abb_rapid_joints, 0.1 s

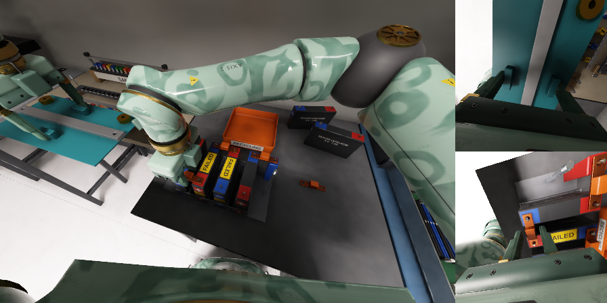R joints 110 -8 -94 97 -112 100 -3, 341 117 117, 0 0 -100, 97 -24 0, 35. L joints 108 78 -78 109 150 -138 -19, 421 420 208, 0 0 -100, 97 -24 0, 99. Torso joints 277. Base. Head 4 53. Camera 166 6 453, 60 4 -80, 7 -100 0
T_ROB_R: MoveAbsJ [110.0,-8.3,-94.4,96.8,-111.5,100.1,-2.8], vmax, fine, tool0;
T_ROB_R: g_MoveTo 34.8;
T_ROB_L: MoveAbsJ [108.1,77.9,-78.3,108.9,150.3,-137.7,-19.5], vmax, fine, tool0;
T_ROB_L: g_MoveTo 99.4;
Set_torso [276.8];
Set_base [0.0,0.0,0.0];
Set_head [3.9,53.0];

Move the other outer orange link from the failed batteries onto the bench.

T_ROB_R: MoveAbsJ [109.6,-8.3,-94.8,96.9,-111.8,99.7,-2.5], vmax, fine, tool0;
T_ROB_L: MoveAbsJ [108.3,77.9,-78.3,108.9,150.5,-137.9,-19.2], vmax, fine, tool0;
T_ROB_L: g_MoveTo 89.4;
Set_base [-0.1,0.1,0.0];
